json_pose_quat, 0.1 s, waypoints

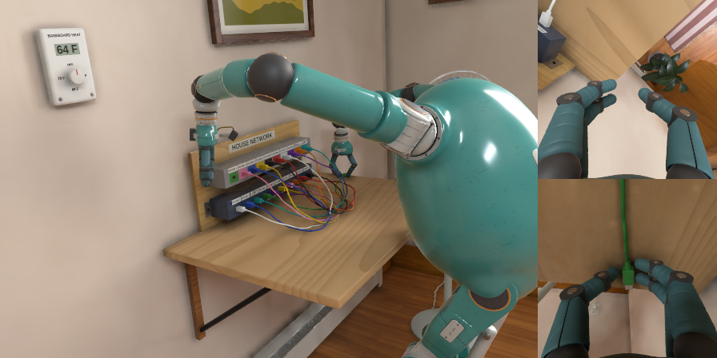R 609 -400 18, 5 -11 -99, 97 25 2, 21, tips 0 -20 145, 12 18 147, -12 19 146. L 525 416 233, 11 7 -99, -71 70 -3, 30, tips 0 24 146, 12 -23 147, -12 -23 146. Base. Camera -387 1195 553, 64 -72 -27, -76 -64 -9
{"right": {"position": [0.609, -0.400, 0.018], "rotation": [0.054, 0.611, 0.789, -0.027], "gripper": 0.021, "thumb": [0.000, -0.020, 0.145], "index": [0.012, 0.018, 0.147], "middle": [-0.012, 0.019, 0.146]}, "left": {"position": [0.525, 0.416, 0.233], "rotation": [0.063, -0.387, 0.920, 0.009], "gripper": 0.030, "thumb": [0.000, 0.024, 0.146], "index": [0.012, -0.023, 0.147], "middle": [-0.012, -0.023, 0.146]}, "base": [0.000, 0.000, 0.000]}

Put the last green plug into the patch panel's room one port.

{"right": {"position": [0.606, -0.400, 0.017], "rotation": [0.054, 0.612, 0.789, -0.029], "gripper": 0.008, "thumb": [0.000, -0.013, 0.145], "index": [0.012, 0.011, 0.147], "middle": [-0.012, 0.011, 0.146]}, "left": {"rotation": [0.061, -0.383, 0.922, 0.008], "thumb": [0.000, 0.025, 0.145], "index": [0.012, -0.023, 0.146]}}
